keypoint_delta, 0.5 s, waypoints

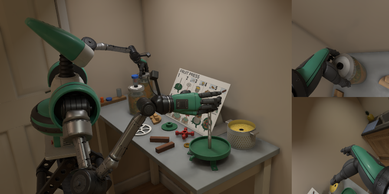R 167 408 1031, 60 15 79, 80 -7 -59, 96, tips 15 -12 123, 21 106 124, 4 106 125, -13 107 122, -28 104 102. L -67 649 2082, 0 100 2, -40 2 -92, 95, tips 17 10 123, 22 -101 125, 4 -99 125, -13 -95 121, -27 -96 107. Base. Camera 820, -3 36 93, 100 8 0

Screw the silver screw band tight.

R501500502500500500499500499 L497506502461500560551500432t499456503i499528501m500520499r500506501l500505502 B500500500
